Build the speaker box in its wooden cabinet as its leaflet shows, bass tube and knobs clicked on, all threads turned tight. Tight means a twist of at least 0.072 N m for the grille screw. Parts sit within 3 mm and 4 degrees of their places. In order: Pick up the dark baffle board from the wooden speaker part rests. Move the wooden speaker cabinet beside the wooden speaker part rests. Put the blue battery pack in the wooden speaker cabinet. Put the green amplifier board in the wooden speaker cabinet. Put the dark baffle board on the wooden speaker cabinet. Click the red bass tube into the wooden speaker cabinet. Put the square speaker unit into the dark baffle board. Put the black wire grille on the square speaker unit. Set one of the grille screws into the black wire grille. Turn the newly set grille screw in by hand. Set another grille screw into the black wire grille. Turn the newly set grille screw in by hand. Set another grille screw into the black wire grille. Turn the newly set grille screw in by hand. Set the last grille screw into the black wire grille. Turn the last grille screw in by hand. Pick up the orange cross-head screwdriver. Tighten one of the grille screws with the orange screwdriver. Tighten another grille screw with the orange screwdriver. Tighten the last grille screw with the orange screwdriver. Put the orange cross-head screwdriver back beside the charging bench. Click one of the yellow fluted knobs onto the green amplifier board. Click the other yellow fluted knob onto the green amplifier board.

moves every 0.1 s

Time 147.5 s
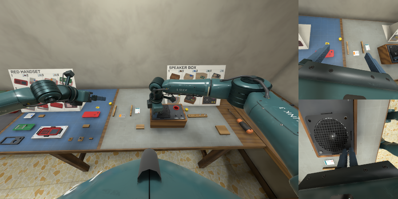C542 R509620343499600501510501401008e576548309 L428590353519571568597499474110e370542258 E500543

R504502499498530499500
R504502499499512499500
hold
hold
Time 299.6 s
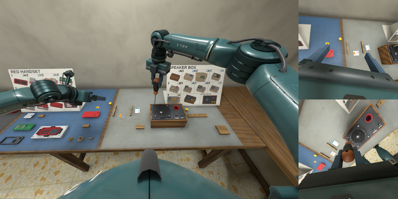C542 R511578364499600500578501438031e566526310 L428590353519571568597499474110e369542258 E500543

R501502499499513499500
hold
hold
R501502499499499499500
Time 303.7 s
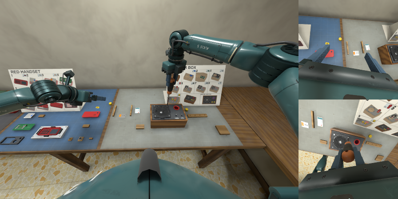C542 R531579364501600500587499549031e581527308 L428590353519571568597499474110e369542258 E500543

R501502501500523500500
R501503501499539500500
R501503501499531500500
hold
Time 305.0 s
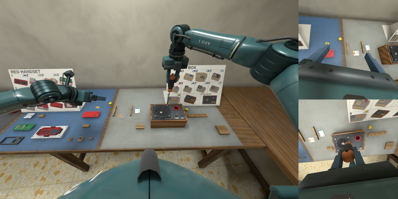C542 R531574365501600500599499514031e580525307 L428590353519571568597499474110e369542258 E500543

hold
R513493499504500500500
R528487498507500501500
R543489496508501502500
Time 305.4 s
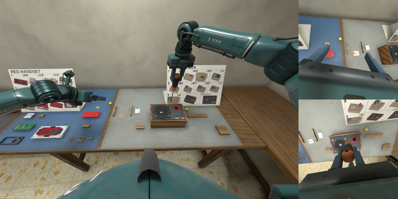C542 R539571364500600507599499514031e587524305 L428590353519571568597499474110e369542258 E500543

R550498495508501502500
R553504495507501501500
R553506495507501501500
R553508494507500501500
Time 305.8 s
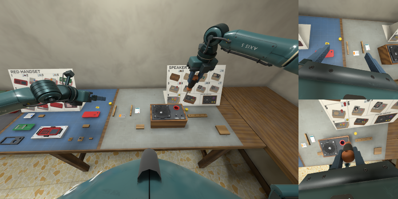C542 R561573362498598518599500513031e606526294 L428590353519571568597499474110e369542258 E500543

R552510494506500501500e535507469
R552511495506501500500
R552512495506501500500
R552513494506501501500
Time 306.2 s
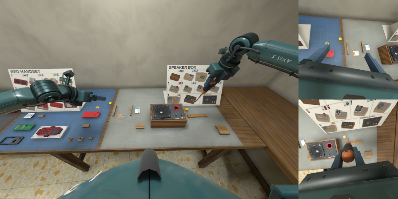C542 R584578360497596527599499512031e620530280 L428590353519571568597499474110e369542258 E500543

R552513494506500501500
R551513495507500501500
R551514495507501500500
R552515495507501500500
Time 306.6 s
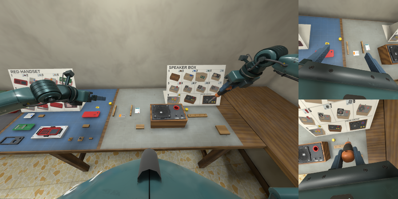C542 R606584358496593536599499512031e629535266 L428590353519571568597499474110e369542258 E500543

R551516495506501501500
R551517495506501501500
R551517495507501500500
R550518495507501500500
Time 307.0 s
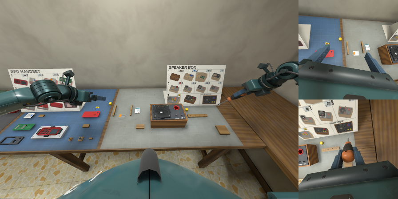C542 R627591355495590544599500511031e633539256 L428590353519571568597499474110e369542258 E500543

R549519495507501500500
R548522495507501501500
R545524495508501501500
R536525496507501500500
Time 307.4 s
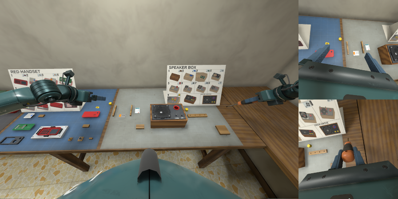C542 R647601353494584554599500510031e634541251 L428590353519571568597499474110e369542258 E500543

R524524497506500499500
R512523496
R504522492501501500500
R501519487
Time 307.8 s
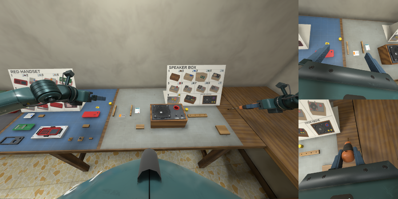C542 R651610351495581558600500510031e634544250 L428590353519571568597499474110e369542258 E500543

R501521481
R502523480
R502525480
R503525481
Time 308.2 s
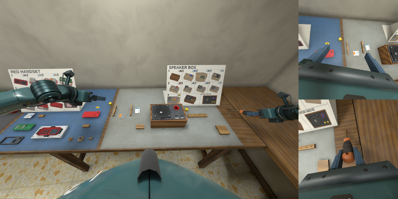C542 R652619343494581558599500510032e635544245 L428590353519571568597499474110e369542258 E500543

R502525483
R503525485
R503526487498500499500
R502527489
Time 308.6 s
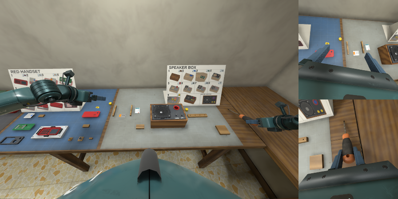C542 R653629337494581558599500511032e635545244 L428590353519571568597499474110e369542258 E500543

R502526491
R502525493
R502523494
R501519496
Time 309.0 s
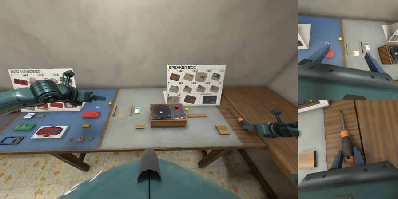C542 R653639335494581558599500511032e634548246 L428590353519571568597499474110e369542258 E500543

R501515497e498503508
R501509498
hold
hold
hold
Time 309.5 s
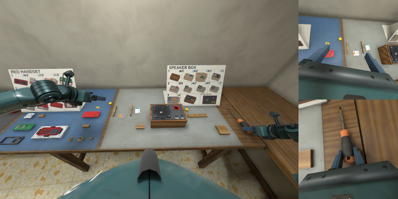C542 R653641334494581558599500511031e634549248 L428590353519571568597499474110e369542258 E500543

R501503500498501500517
hold
R501503500499500500500
hold
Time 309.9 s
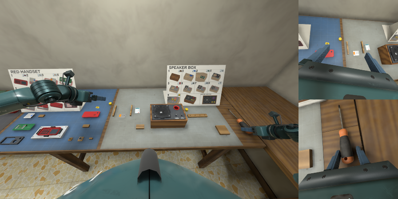C542 R653642334494582557599500510048e634549248 L428590353519571568597499474110e369542258 E500543

hold
hold
hold
hold
R500490499
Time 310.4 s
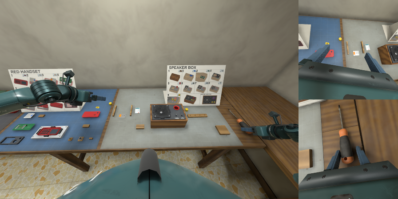C542 R653642334494582557599500510048e634549248 L428590353519571568597499474110e369542258 E500543

R500479497
R500474496
R500478496
R500487498
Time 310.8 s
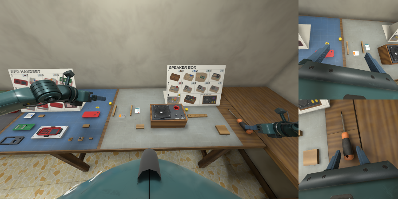C542 R653633333494582557599500510048e635545242 L428590353519571568597499474110e369542258 E500543

R500495500
hold
hold
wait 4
R500499501
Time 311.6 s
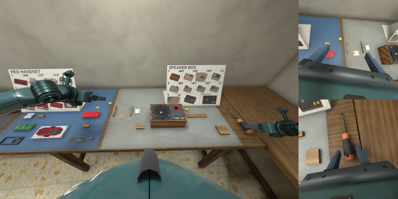C542 R653632332494582557599500510048e635544242 L428590353519571568597499474110e369542258 E500543

hold
Re500502499
hold
R500499500e499501499
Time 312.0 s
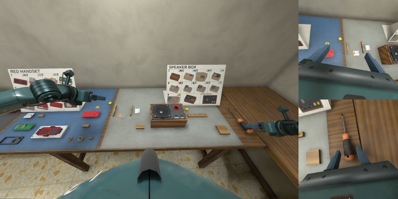C542 R653631333494582557599500510048e635544241 L428590353519571568597499474110e369542258 E500543

R500498501500499499500e499500500
Re499501500
Re499502500
R500500501e499502499
